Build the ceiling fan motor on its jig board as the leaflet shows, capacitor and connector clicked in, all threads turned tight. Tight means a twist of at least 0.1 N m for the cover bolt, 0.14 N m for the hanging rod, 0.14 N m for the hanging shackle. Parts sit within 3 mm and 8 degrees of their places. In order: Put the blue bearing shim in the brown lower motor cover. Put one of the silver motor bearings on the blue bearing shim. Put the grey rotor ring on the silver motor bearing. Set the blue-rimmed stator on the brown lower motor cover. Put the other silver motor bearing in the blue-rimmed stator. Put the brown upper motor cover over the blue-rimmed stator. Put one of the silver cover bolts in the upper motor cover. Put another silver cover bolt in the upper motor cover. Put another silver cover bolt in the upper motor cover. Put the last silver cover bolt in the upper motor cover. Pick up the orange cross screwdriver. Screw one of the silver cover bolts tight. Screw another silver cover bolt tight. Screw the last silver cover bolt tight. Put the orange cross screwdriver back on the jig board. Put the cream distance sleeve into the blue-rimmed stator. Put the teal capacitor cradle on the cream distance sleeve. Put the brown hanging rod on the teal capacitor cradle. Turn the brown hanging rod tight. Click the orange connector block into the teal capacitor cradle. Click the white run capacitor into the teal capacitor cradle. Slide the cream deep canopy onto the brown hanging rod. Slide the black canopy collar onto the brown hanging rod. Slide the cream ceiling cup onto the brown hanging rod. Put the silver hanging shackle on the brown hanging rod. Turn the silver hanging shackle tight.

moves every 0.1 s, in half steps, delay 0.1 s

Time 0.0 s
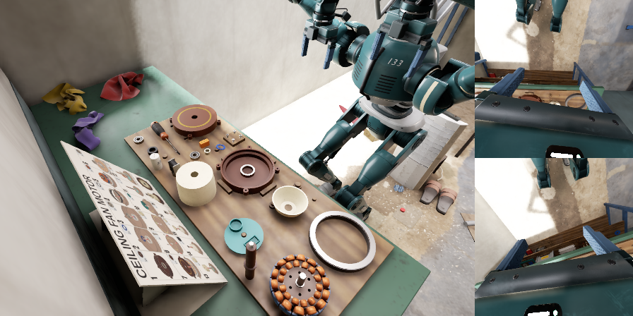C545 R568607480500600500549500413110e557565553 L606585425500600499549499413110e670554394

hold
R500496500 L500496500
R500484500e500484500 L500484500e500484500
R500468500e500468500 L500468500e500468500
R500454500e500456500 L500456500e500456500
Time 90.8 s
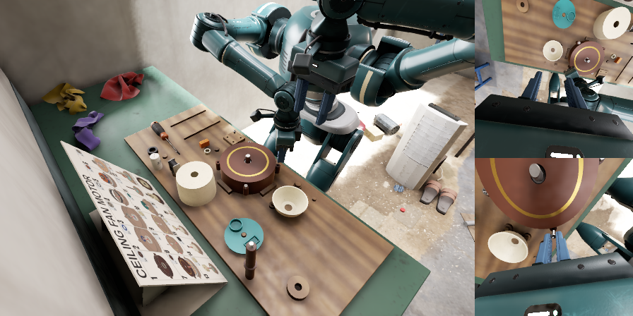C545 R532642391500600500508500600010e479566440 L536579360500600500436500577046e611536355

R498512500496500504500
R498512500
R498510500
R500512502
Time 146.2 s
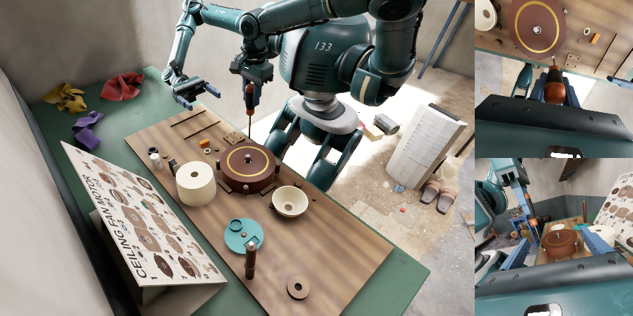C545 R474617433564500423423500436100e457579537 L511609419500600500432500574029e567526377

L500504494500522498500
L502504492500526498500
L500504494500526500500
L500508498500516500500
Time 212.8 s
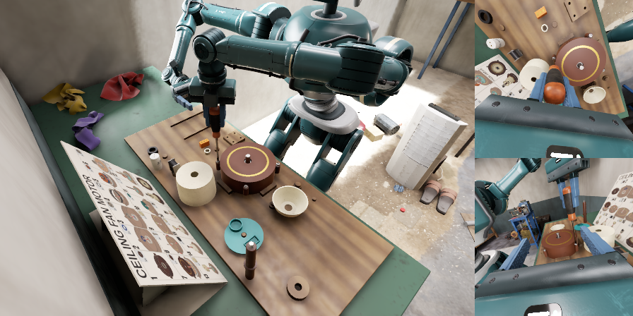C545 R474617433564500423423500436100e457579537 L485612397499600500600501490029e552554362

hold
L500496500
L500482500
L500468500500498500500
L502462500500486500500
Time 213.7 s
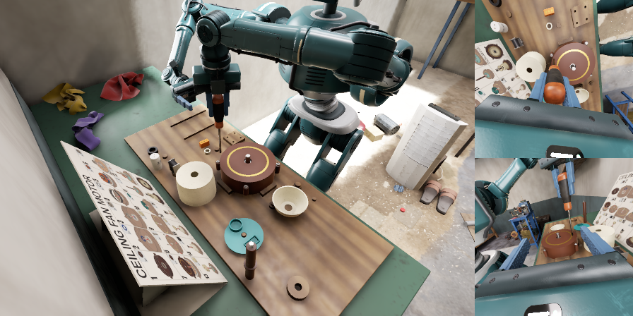C545 R474617433564500423423500436100e457579537 L489603396499600500598501522029e555549362

L574486495502396498500e566456488
L578492495502396498500e570460487
L582496495502396498500
L582498495502396498500
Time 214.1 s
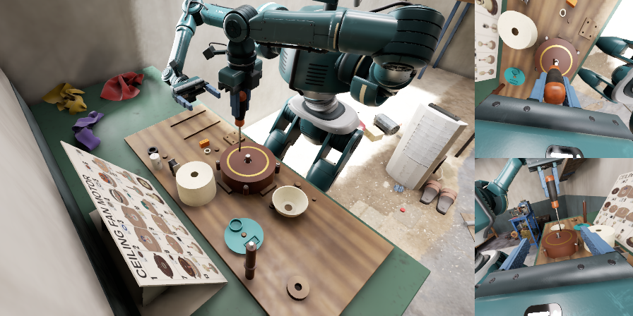C545 R474617433564500423423500436100e457580537 L504601395500600500558500582029e569541359

L582502495502394498500
L580506495500394498500e578466503
L578512495500396498500e576468509
L570518495502398500500e568474511
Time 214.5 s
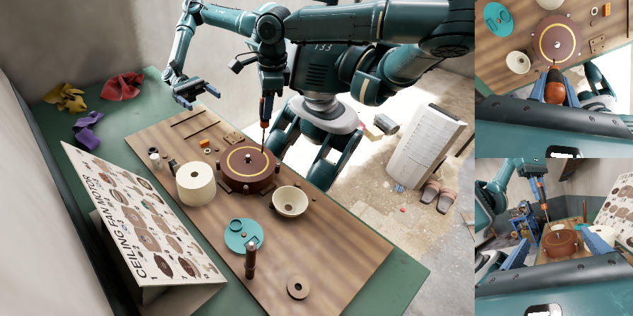C545 R474617433564500423423500436100e457579537 L521602394500600500486500599029e585534358

L560526496502402500500e556480512
L540532498502424498500e530486510
L522532500500448498500e508498500
L508520500500472498500e498504496
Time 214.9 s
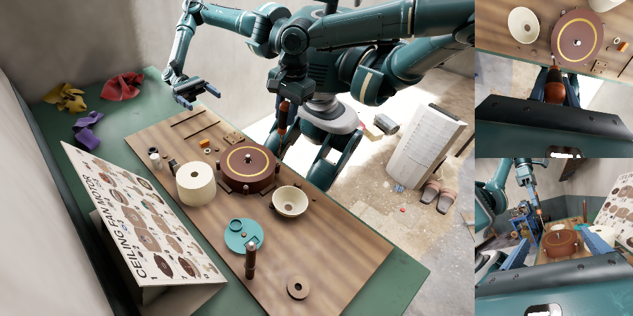C545 R474617433564500423423500436100e457579537 L532607393500600500431500572029e596530360

hold
hold
hold
L498502498500514502500
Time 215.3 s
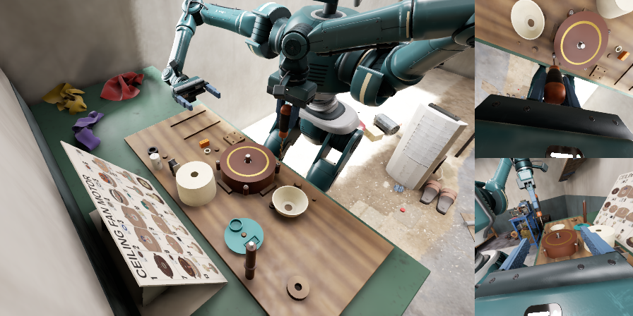C545 R474617433564500423423500436100e457579537 L533609393501600500425501566029e596530360

L496504496500526502500
L496506494500532500500
L496504496500530500500
L498506498500518500500
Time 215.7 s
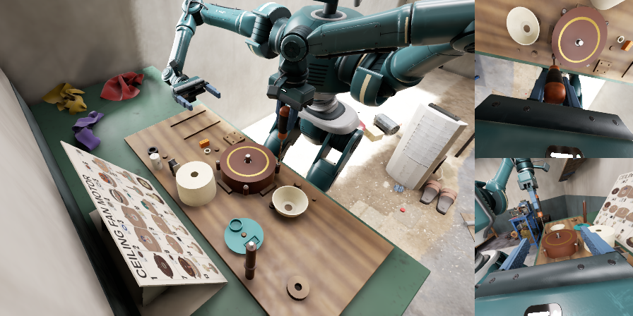C545 R474617433564500423423500436100e457579537 L532610392501600500438500579029e596532358

L500508498
L500512500
L500514500500508500500
L500510500500544502500
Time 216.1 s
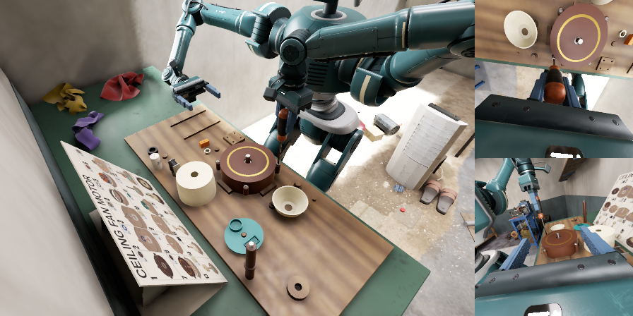C545 R474617433564500423423500436100e457579537 L532612392501600500443500582029e595533357

L500508500500584502500e496526478
L500508500500608502500e494532476
L500508500500612500500e494534476
L500508498500612500500e494536476
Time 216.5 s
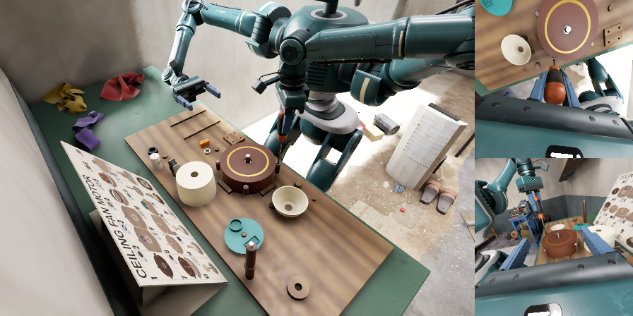C545 R474617433564500423423500436100e457579537 L532612392500600500499500600029e594537353

L502508498500610500500e494534476
L502508498500612502500e494532480
L502508500498612502500
L500508500498612500500
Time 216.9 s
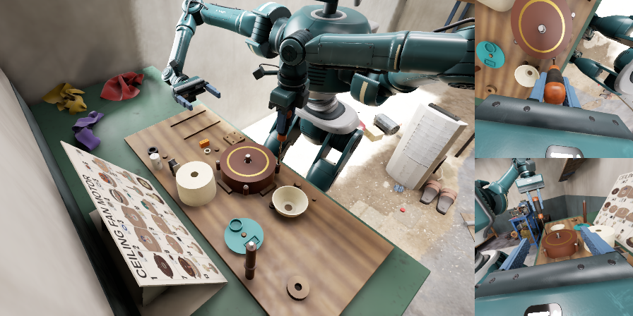C545 R474617433564500423423500436100e457579537 L532612392500600500571500571029e593544349

L500510498498612500500e492530484
L500510498500610500500e494528486
L502510498498610500500e494528486
L502510498498612500500e492528488
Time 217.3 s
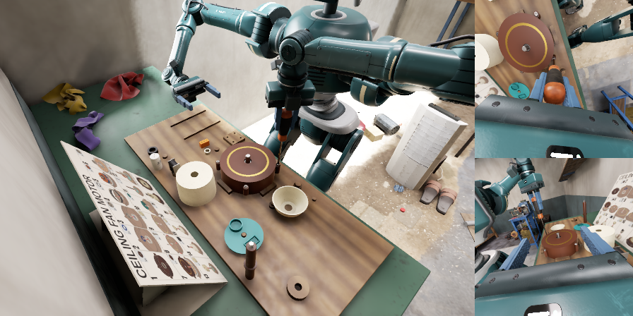C545 R474617433564500423423500436100e457579537 L532612392500600500600500499029e592549346

L502510498498612500500e494528488
L500510498498612500500e492526490
L500510498498612500500e492526490
L500510498498610500500e492526490
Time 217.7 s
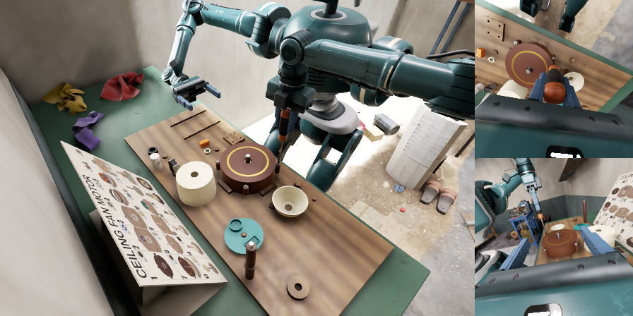C545 R474617433564500423423500436100e457580537 L532612392500600500569500428029e590554344

L502510498498612500500e494526490
L502510498498612500500e492526492
L502510498498606500500e494524492
L502510498498568500500
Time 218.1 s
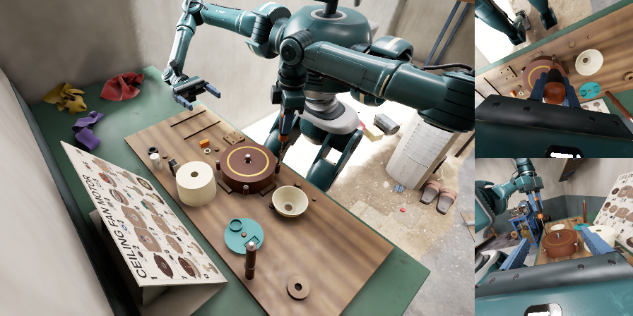C545 R474617433564500423423500436100e457579537 L532612392499600500497500400029e589559342

L502510498498528500500
hold
L500510498
L500508498
L500500498
